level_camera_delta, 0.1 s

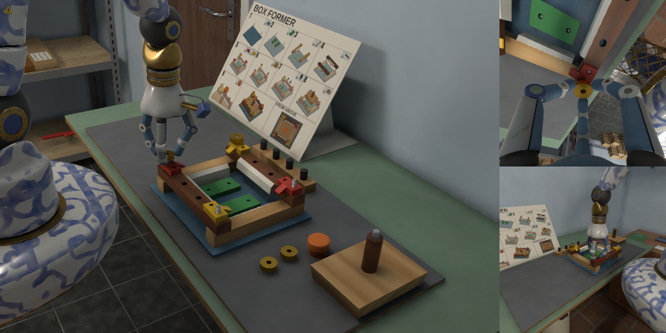R -147 507 898, -1 100 0, -88 0 -47, 30, tips 0 -21 145, 19 14 146, -21 13 146. Base. Camera 609, 2 51 86, 100 -3 0

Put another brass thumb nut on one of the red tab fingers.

R500500500500497500499t500499500i500500500m500500500 B500500500
